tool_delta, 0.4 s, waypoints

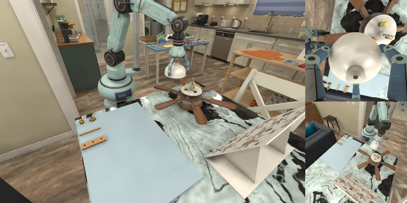R 144 328 818, 0 100 0, 37 0 -93, 120, tips 0 -69 147, 58 33 147, -60 34 147. Base. Camera 574, 0 57 82, 100 0 0

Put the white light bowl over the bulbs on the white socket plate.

R590560508500503500485t500535499i453475492m547475494 B500500500
